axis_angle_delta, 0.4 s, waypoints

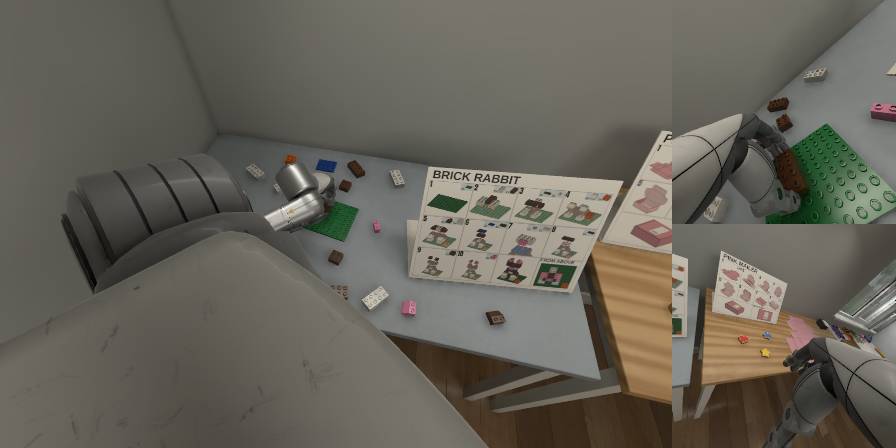R 587 -383 355, 0 0 -100, 100 -2 0, 104, tips 9 -10 133, 25 112 135, 7 113 135, -11 113 131. L 399 556 32, 0 -1 -100, -84 -55 0, 57, tips 12 -13 134, 26 -86 135, 7 -86 135, -11 -46 60. Base. Head 55 55. Camera 93 57 768, 33 47 -82, 82 -57 0

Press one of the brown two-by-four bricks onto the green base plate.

right position: 0.1 0.0 -0.1; rotation: 0.96 0.29 0.02 0.2
left position: 0.0 -0.1 -1.6; rotation: -0.62 0.78 0.04 0.4; gripper: 4.3; thumb: 0.5 -4.8 -1.5; index: -0.2 2.5 -0.5; middle: -0.1 2.4 -0.7; ring: 0.0 0.1 0.1
base: 0.0 0.0 0.0
